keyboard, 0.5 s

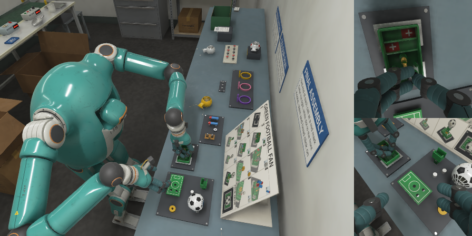R -110 783 455, 51 77 39, 60 1 -80, 68, tips 0 -43 146, 12 42 146, -12 42 146. L -12 879 624, 16 99 -4, 91 -16 -39, 0, tips 0 7 145, 12 -6 146, -12 -7 146. Base. Camera 936, -4 72 70, 100 6 0

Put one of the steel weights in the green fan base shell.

L> f5 q1
